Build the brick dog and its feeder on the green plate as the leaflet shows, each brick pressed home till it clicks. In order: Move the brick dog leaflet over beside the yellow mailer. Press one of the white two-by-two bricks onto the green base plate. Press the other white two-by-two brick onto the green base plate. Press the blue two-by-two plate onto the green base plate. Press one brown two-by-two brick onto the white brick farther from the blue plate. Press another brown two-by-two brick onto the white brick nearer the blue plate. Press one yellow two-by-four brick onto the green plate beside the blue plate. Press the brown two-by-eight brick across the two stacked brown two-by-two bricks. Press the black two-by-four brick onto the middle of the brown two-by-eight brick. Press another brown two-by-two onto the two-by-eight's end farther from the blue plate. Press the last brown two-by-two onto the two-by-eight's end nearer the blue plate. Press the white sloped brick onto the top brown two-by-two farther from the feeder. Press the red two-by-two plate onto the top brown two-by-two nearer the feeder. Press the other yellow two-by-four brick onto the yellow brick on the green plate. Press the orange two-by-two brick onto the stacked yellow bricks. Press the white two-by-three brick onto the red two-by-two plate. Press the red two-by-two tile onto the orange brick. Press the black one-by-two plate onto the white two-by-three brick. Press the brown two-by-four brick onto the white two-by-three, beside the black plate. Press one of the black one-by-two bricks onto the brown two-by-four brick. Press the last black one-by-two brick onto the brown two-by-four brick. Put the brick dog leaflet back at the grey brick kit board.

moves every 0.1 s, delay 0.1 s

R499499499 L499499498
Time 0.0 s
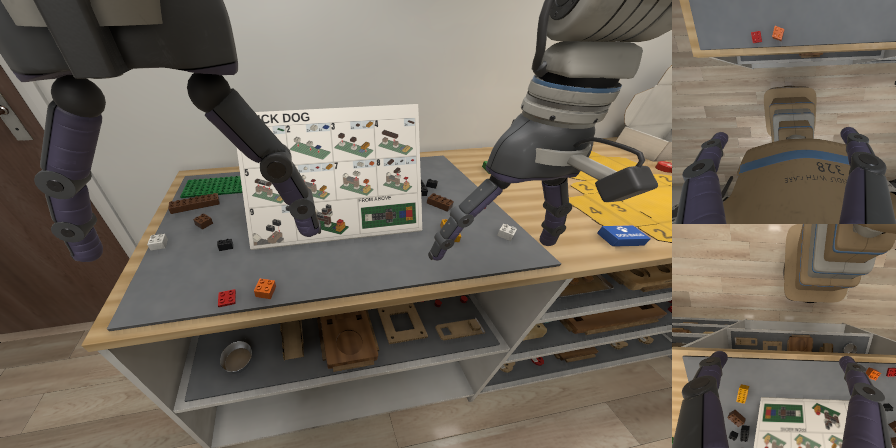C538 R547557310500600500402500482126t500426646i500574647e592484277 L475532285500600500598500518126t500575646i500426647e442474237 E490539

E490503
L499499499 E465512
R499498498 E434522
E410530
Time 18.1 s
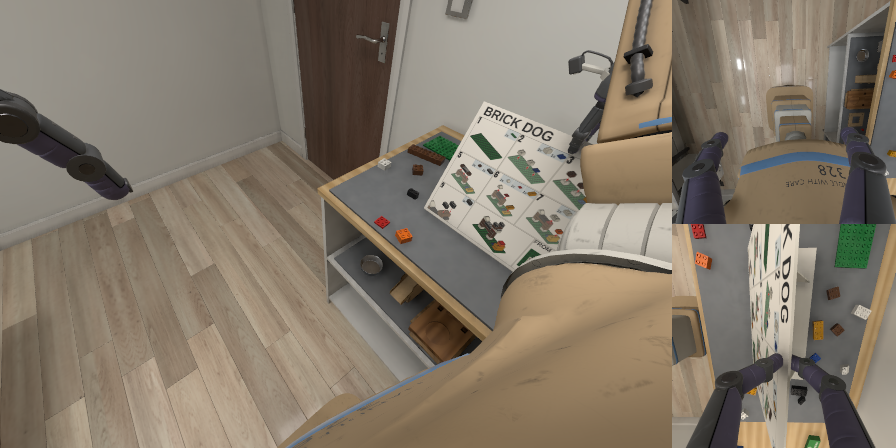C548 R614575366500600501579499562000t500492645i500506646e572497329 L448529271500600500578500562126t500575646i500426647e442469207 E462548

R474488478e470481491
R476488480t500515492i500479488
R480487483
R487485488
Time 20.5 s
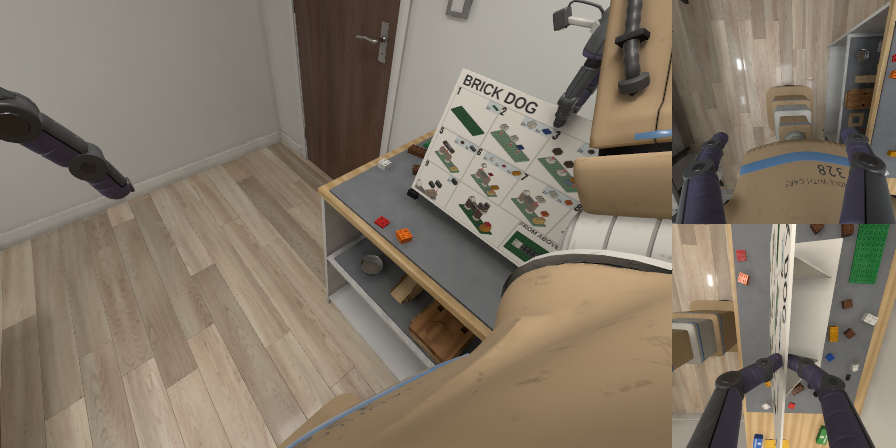C547 R594557360500600500579500562000t500492645i500506646e553483320 L448528271500600500578500562126t500575646i500426647e442469207 E462548

B493500500
B488500500
B482500500
B476500500
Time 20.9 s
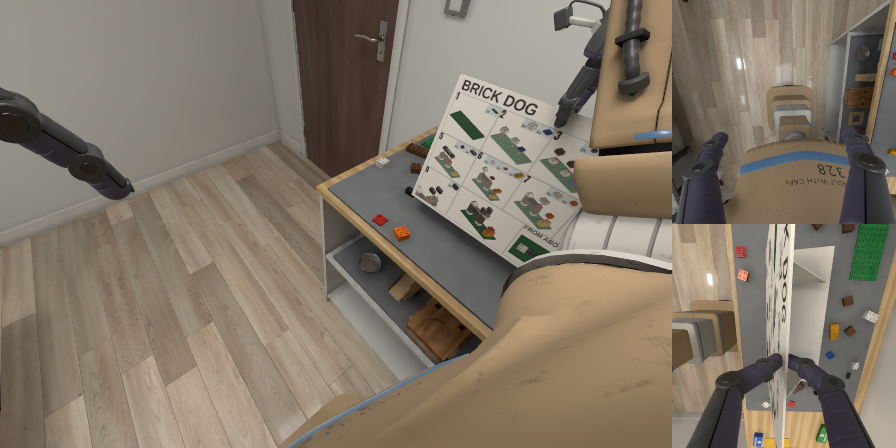C548 R594557359500600500579500562000t500492645i500506646e553483320 L449528271500600500578500562126t500575646i500426647e442469207 E462548

B472500500
B467500500
B462500500
B457500500
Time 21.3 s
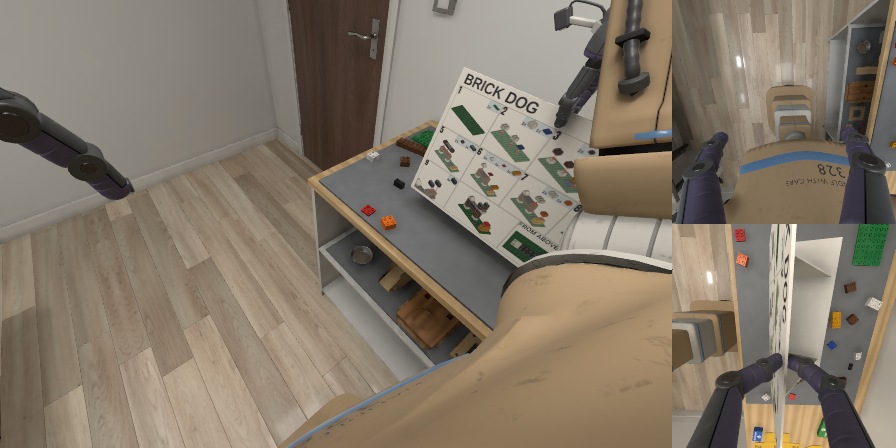C548 R594557359500600500579500562000t500492645i500506646e554483319 L449528271500600500578500562126t500575646i500426647e443469206 E462548

B453499500
B449499500
B446500500
B442500499
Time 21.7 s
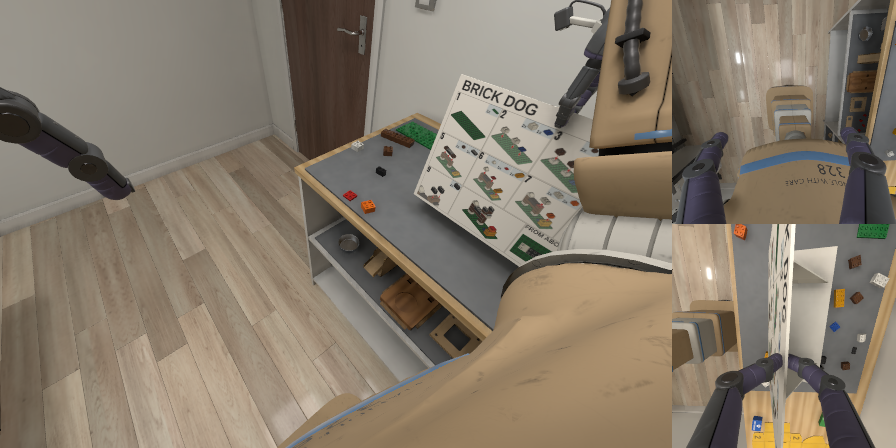C548 R594557359499600500579500562000t500492645i500506646e552483322 L449528271500600500578500562126t500575646i500426647e441469209 E462548

B438500499
B435500500
B433500500
B430499500
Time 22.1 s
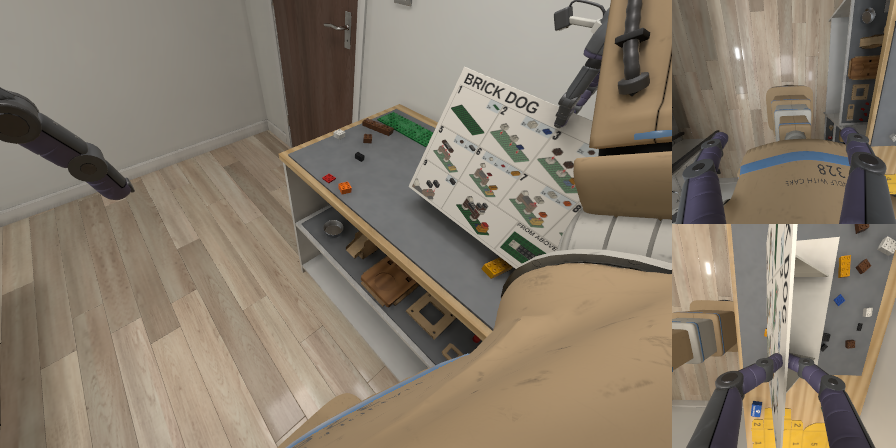C548 R594557359500600500579500562000t500492645i500506647e554483319 L449528271500600500578500562126t500575646i500426647e443469207 E462548

B430499500
B427500500
B425500499
B424500499
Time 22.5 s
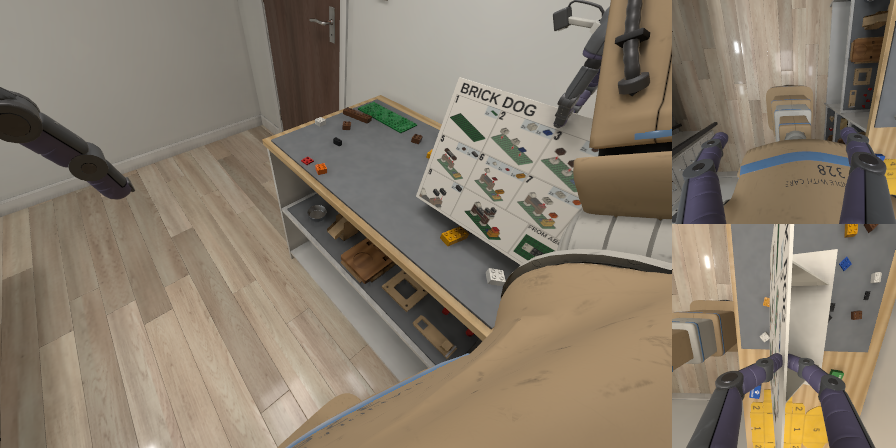C548 R594557360500600500579500562000t500492645i500506646e551483322 L448528271500600500578500562126t500575646i500426647e440469210 E462548

B424500500
B424500500
B424499500
B427499500
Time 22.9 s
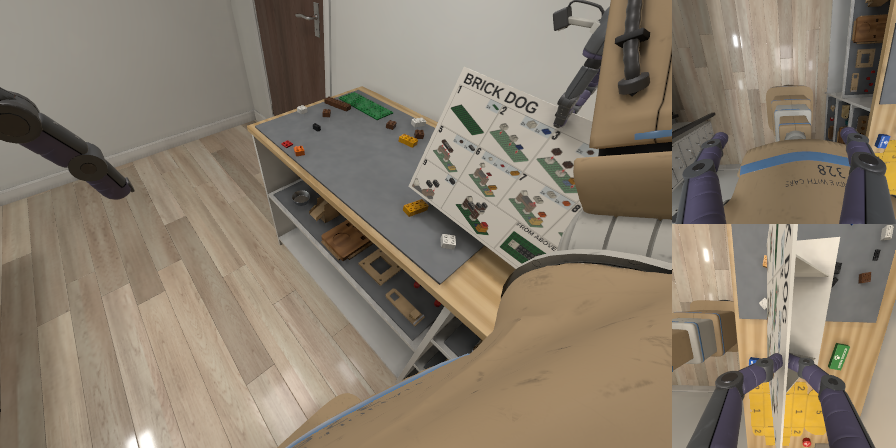C547 R594557360499600500579500562000t500492645i500506647e551483323 L448528271500600500578500562126t500575646i500426647e440469210 E462548

B428500500
B429500500
B430500500
B433500500
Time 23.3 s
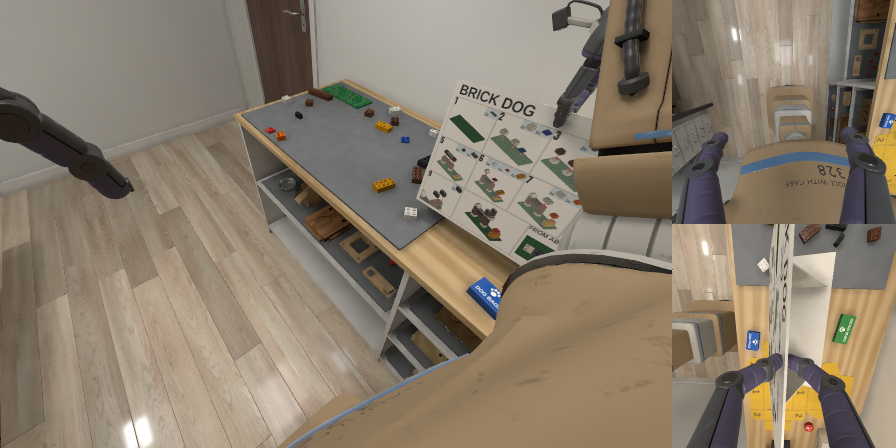C548 R594557360500600500579500562000t500492645i500506647e551483323 L448529271500600500578500562126t500575646i500426647e440469210 E462548

B436500499
B438500499
B440499500
B446499500
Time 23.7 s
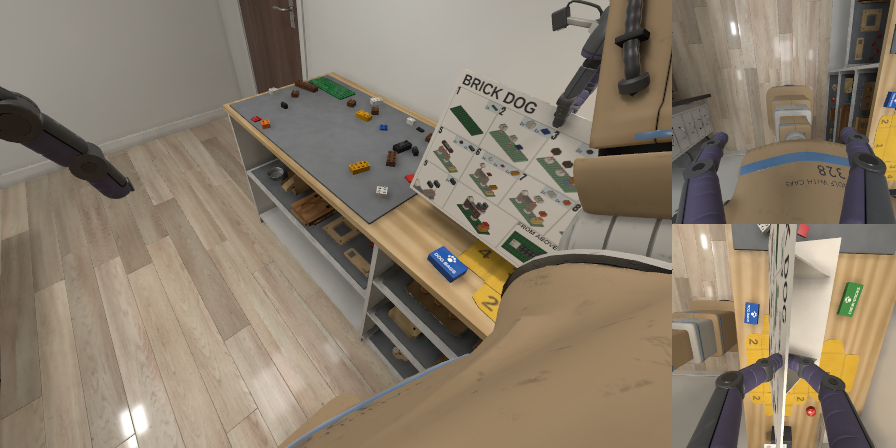C547 R594557360500600500579500562000t500492645i500506647e551483322 L448529271500600500578500562126t500575646i500426647e440469210 E462548

B448500500
B452500500
B455500500
B461500500
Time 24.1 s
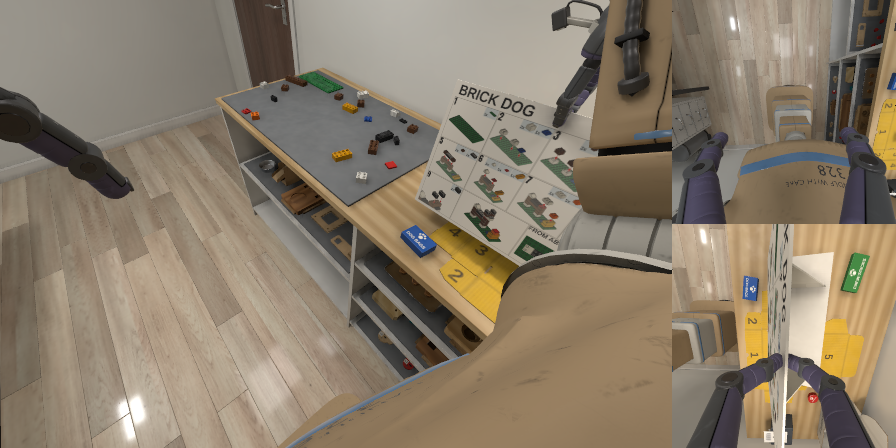C547 R594557360500600500579500562000t500492645i500506647e552483322 L448529271500600500578500562126t500575646i500426647e441469210 E462548

B466500500
B471500500
B476500500
R499497499 B480500500
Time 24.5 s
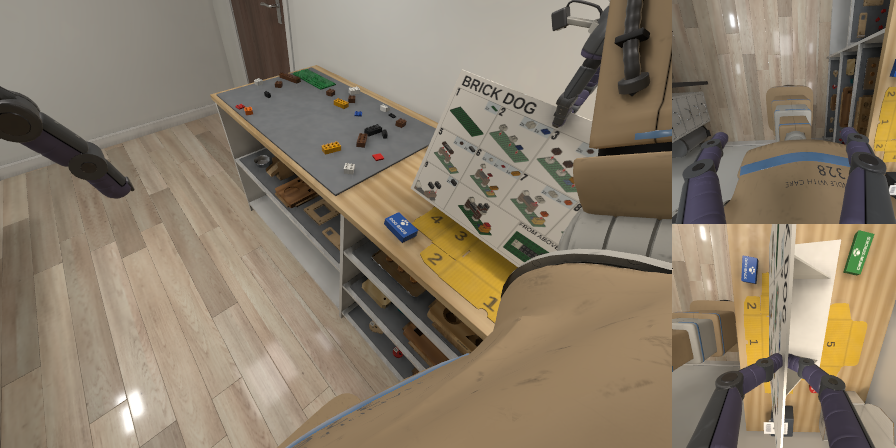C547 R594557360499600500579500562000t500492645i500506647e552483321 L448528271500600500578500562126t500575646i500426647e441469209 E462548

B486500500
B492500500
hold
hold
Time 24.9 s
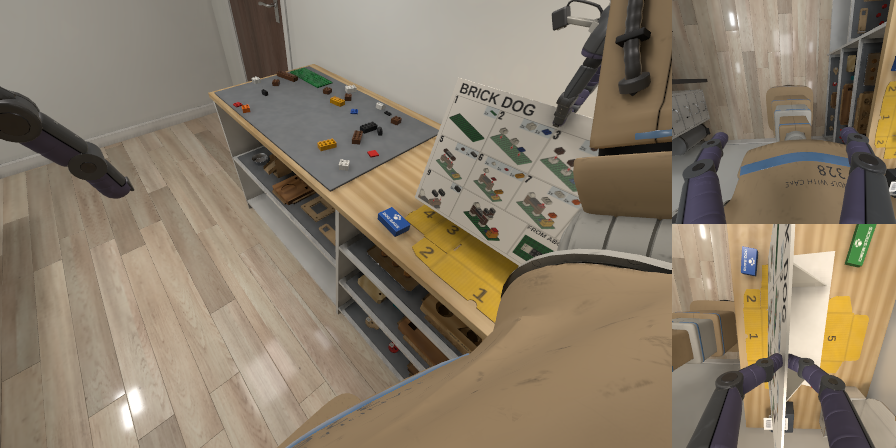C547 R594557360499600500579500562000t500492645i500506647e553483320 L448528271500600500578500562126t500575646i500426647e442469208 E462548

hold
hold
hold
hold
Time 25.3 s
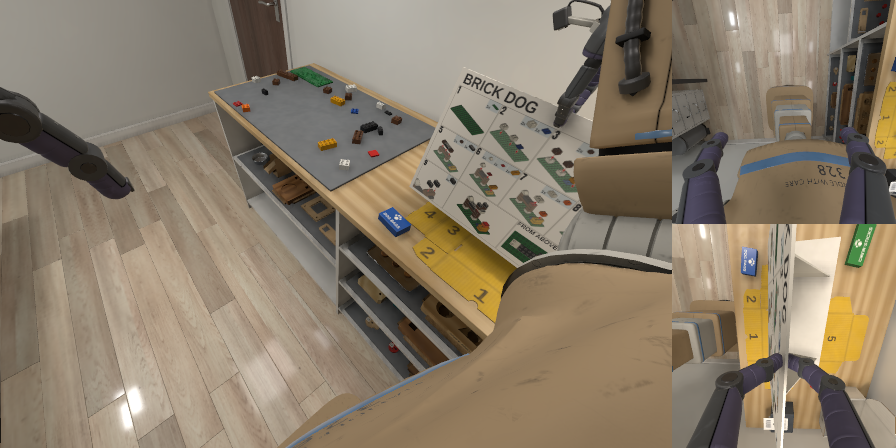C548 R594557360500600500579500562000t500492645i500506647e554483319 L448528271500600500578500562126t500575646i500426647e442469207 E462548

hold
hold
R503501499
R507505500
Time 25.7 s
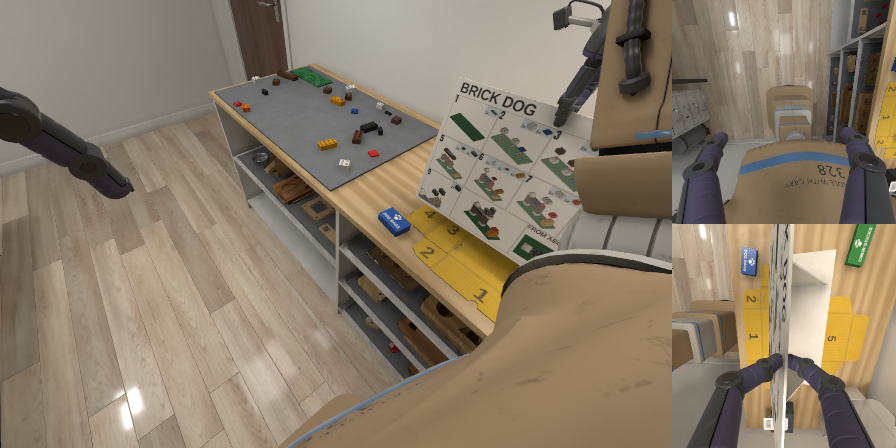C547 R594557360500600500579500562000t500492645i500506647e554483320 L448528271500600500578500562126t500575646i500426647e442469207 E462548

R513512501e511507507
R517517502e512509509
R512521501e506512512
R505521500e499513513
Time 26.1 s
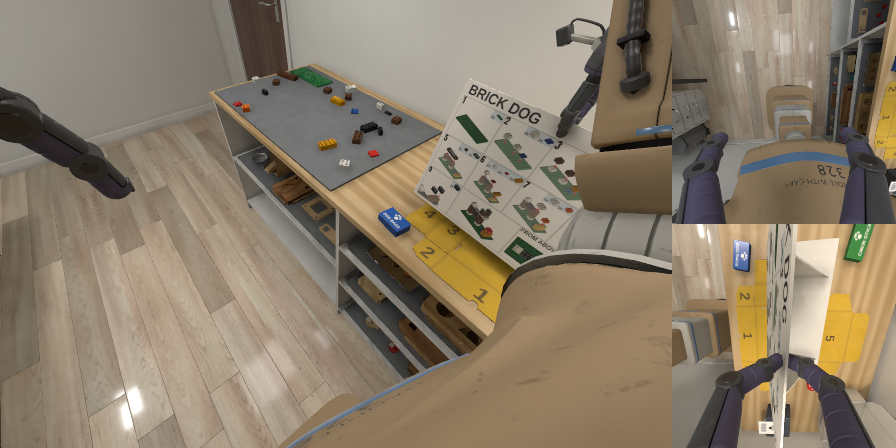C547 R600564361499600500579500562000t500492645i500506647e557486322 L448529271500600500578500562126t500575646i500426647e442469207 E462548

R501516499e497511510
R500510498e498507506
R500506497e499505504
R500504498e500504503
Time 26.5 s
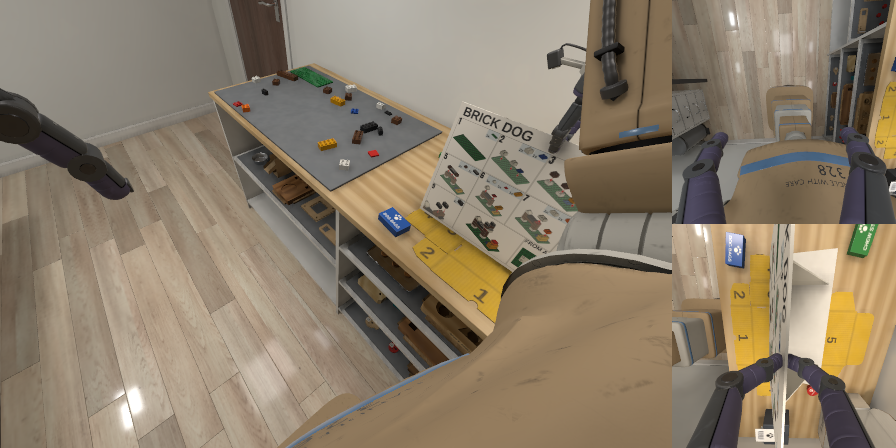C548 R601572361500600500579500562000t500492645i500506647e557490327 L448529271500600500578500562126t500575646i500426647e442469207 E462548

R504503502e505504503
R508502505e512505503
R514502510e520507503
R519504513e526510503
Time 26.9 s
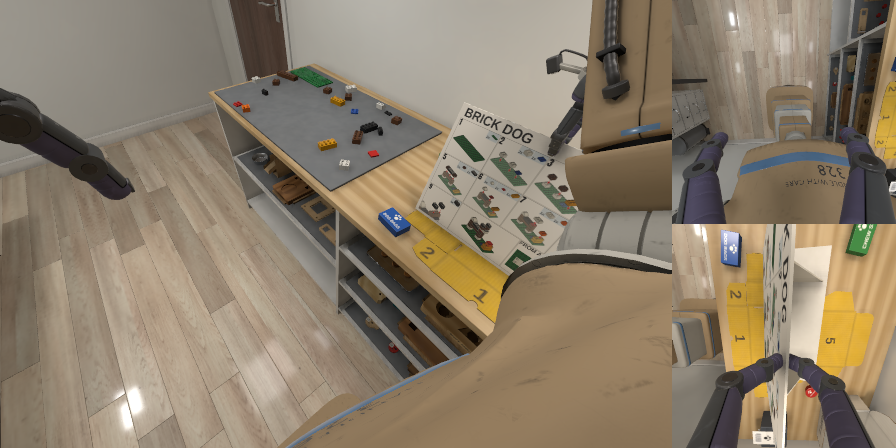C548 R604574364500600500579500562000t500492645i500506647e561493328 L448529271500600500578500562126t500575646i500426647e442469207 E462548

R522507515e530513503
R521508515501500499500e529514502
R519509514
R517508512
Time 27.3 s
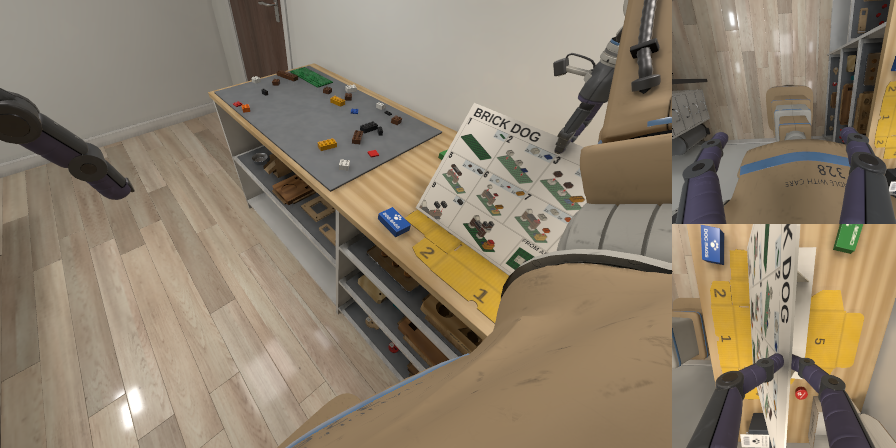C548 R612577370500600500579500562000t500493645i500507647e571496329 L448528271500600500578500562126t500575646i500426647e442469207 E462548

R514506509
R510504506
R505501502
hold
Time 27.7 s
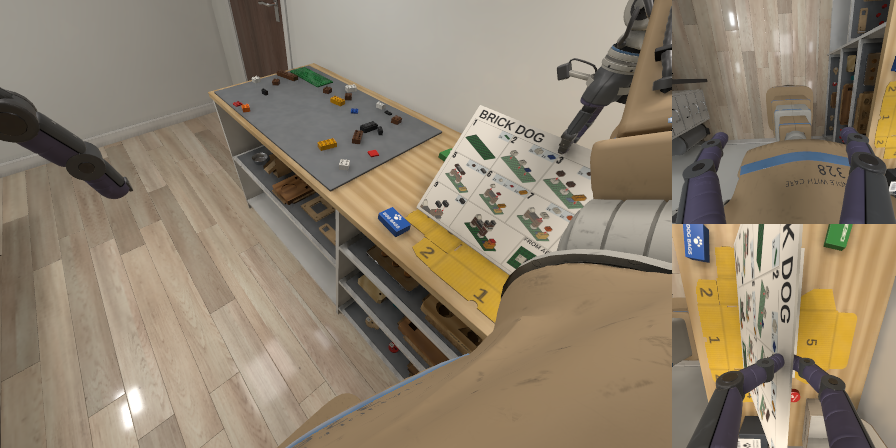C548 R617581375500600500579500562000t500493645i500507647e580502329 L448528271500600500578500562126t500575646i500426647e442469207 E462548

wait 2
Rt500511494i500482491
R500498499t500504498i500494497
Rt500499500i500501500
R500497498t500497500i500503500
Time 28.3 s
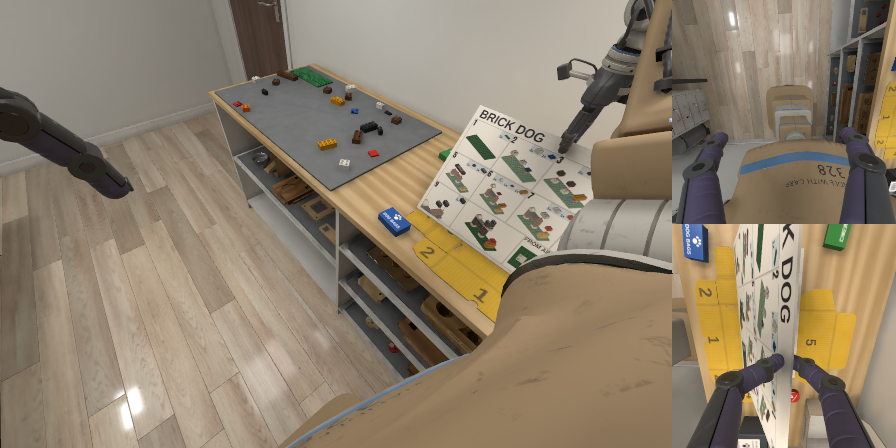C547 R618581375500600500579500562000t500493645i500508648e580502329 L448528271500600500578500562126t500575646i500426647e442469207 E462548

Rt500495500i500505500
R499495498t500482500i500518498
R499488498t500481501i500520498
R500480498t500486501i500515499
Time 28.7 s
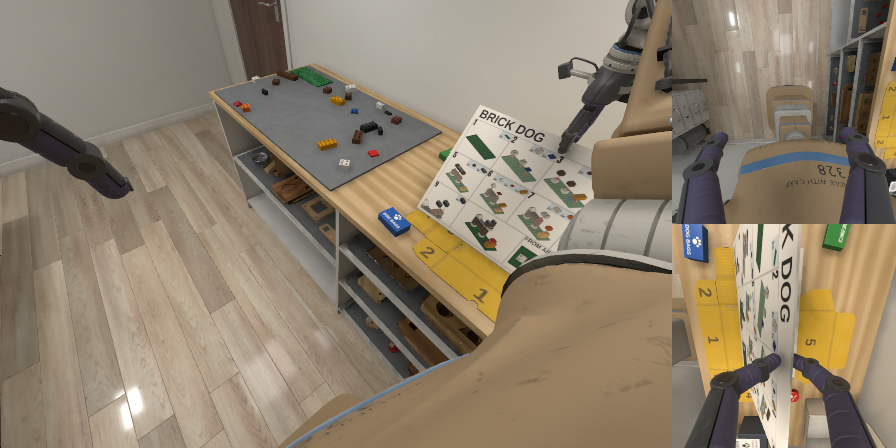C548 R618580375500600500579499562012t500485645i500514648e580502329 L448528271500600500578500562126t500575646i500426647e442469207 E462548

R500466498i500507500
R499455498i500501500
R499450498
R500454497
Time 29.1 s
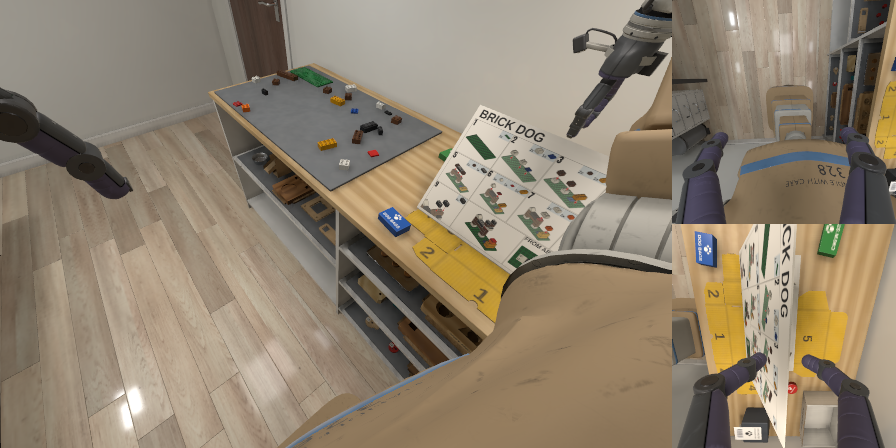C547 R618564375500600501579499562040t500472646i500528646e586496322 L448528271500600500578500562126t500575646i500426647e442469207 E462548

R500463498
R499477498
R499488498
hold
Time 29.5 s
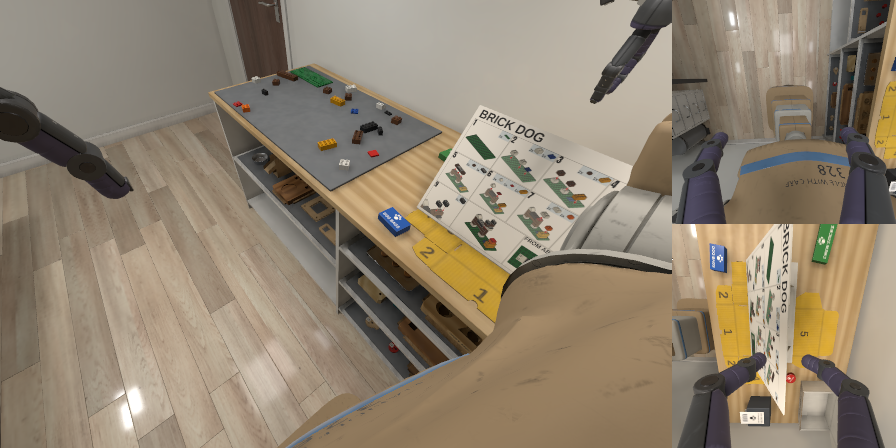C547 R617551375500600501579499562040t500472646i500528646e589495319 L448528271500600500578500562126t500575646i500426647e442469207 E462548

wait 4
R499499498
hold
hold
hold
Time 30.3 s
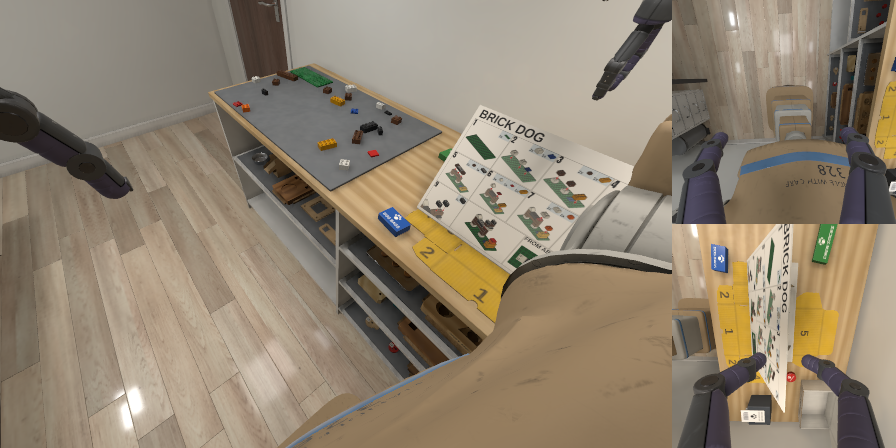C547 R617551375500600500579500562040t500472646i500528646e589495319 L448528271500600500578500562126t500575646i500426647e442469207 E462548

R500501497 L500501498
R499508497e500509501 L500508498e501509503
R499516498e500518501 L500516498e501518504
R499523498e499523502 L499523498e499524505
R500524498e499523502 L500525498e497523506
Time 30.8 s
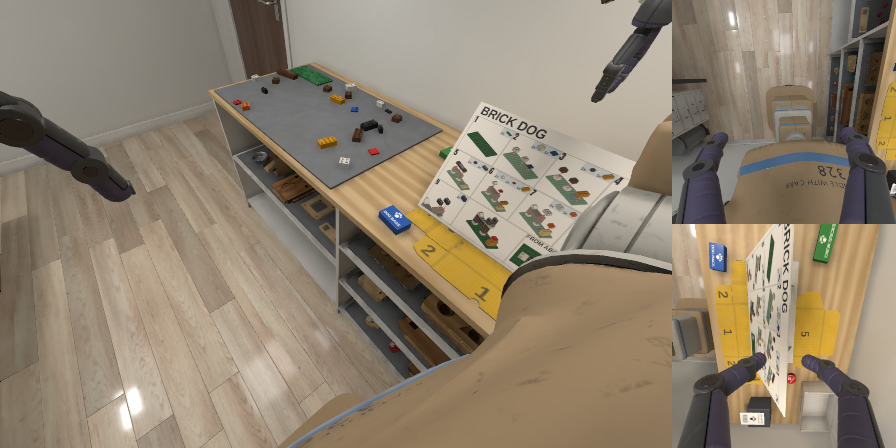C547 R618552375500600500579499562040t500472646i500528646e589495319 L448529271500600500578500562126t500575646i500426647e442469208 E462548

R500522498e500523502 L500523498e498523505
R499518498e501522502 L500519498e501522505
R499516497e501522501 L500517497e503522505
R500511498e502520500 L500512498e508520503
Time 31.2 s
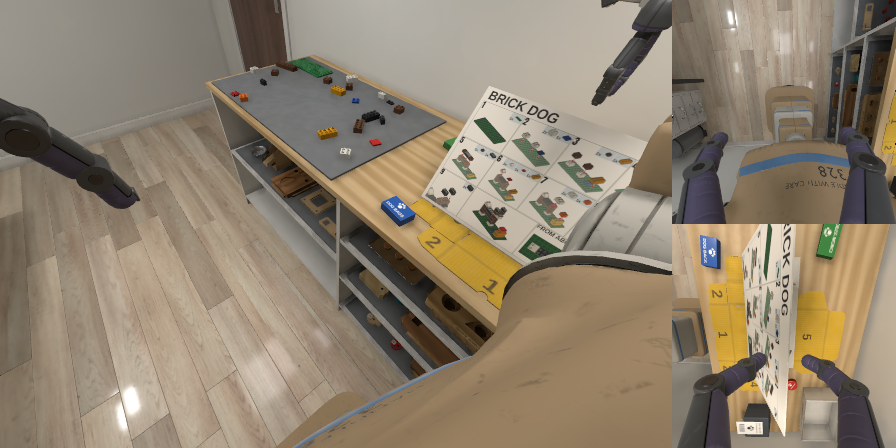C548 R618553374500600500579500562040t500472646i500528646e588495318 L449530270500600500578500562126t500575646i500426647e441470208 E462548

R500503498 L500503498e508511502
hold
hold
hold
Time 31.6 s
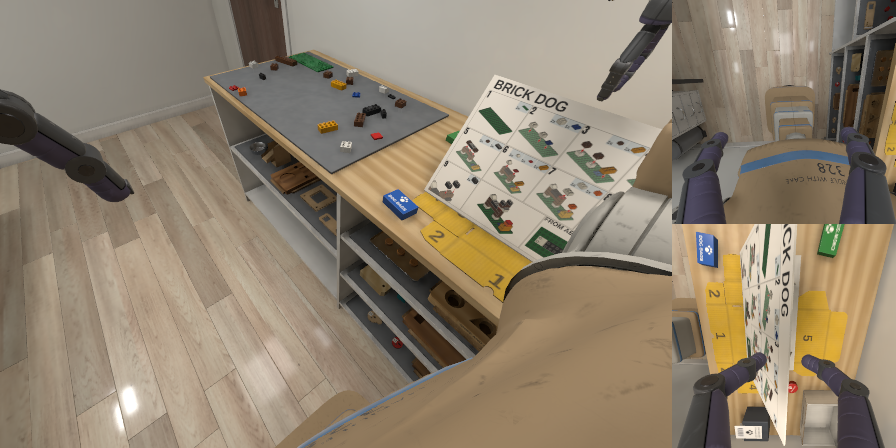C548 R618551374500600501579499562040t500472646i500528646e589494317 L449528270500600500578500562126t500575646i500426647e443470208 E462548

hold
R497499493500505500500t500496500i500503500
R493500487500511500500
R488503480500519500500t500497500
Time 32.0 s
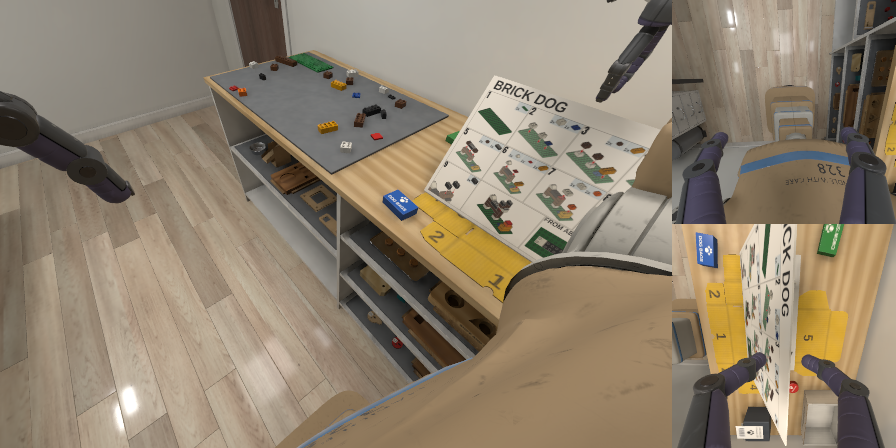C548 R618551372500600500582500558043t500470646i500529646e586491316 L449528270500600500578500562126t500575646i500426647e442470208 E462548

R486508475500526501500
R486516475500531501500
R488525477500534500500
R492529484500533500500
